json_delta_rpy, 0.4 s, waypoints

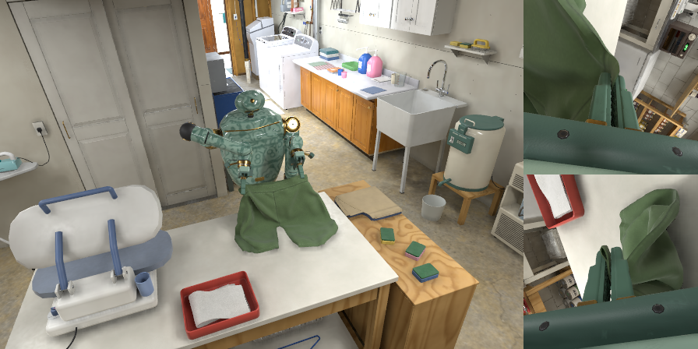R 517 -164 254, 58 -25 -78, -80 1 -60, 4. L 505 149 263, 85 -12 -52, 52 -1 85, 3. Base. Camera 1886 -350 1162, -84 18 -51, 25 96 -8

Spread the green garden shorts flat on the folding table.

{"right": {"position": {"x": -5.5, "y": -0.4, "z": -6.4}, "rotation": {"roll": 0.1, "pitch": 0.5, "yaw": 0.0}, "grip": 0.00}, "left": {"position": {"x": -5.4, "y": 0.5, "z": -6.5}, "rotation": {"roll": -0.1, "pitch": -0.1, "yaw": -0.1}, "grip": 0.00}, "base": {"forward": -0.1, "left": 0.2, "turn_left": 0.0}}
